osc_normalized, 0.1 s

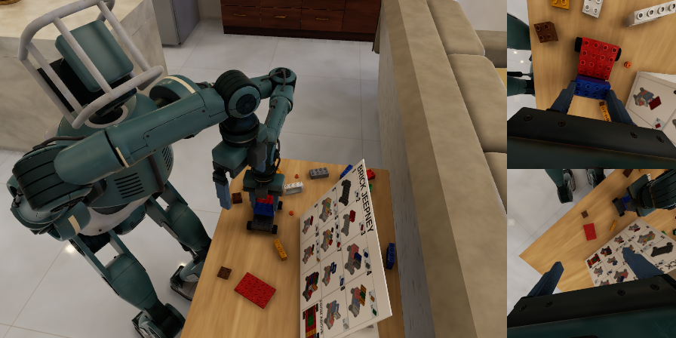R 416 15 402, 0 0 -100, 0 100 0, 110. L 336 209 87, 0 0 -100, 93 37 0, 57. Base. Camera 723 -373 929, -42 58 -70, 83 56 -3

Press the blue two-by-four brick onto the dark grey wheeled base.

[0.000, 0.000, 0.000, 0.000, 0.000, 0.000, -1.00, -0.001, 0.000, -0.028, 0.000, 0.000, 0.000, 0.15, 0.000, 0.000, 0.000]
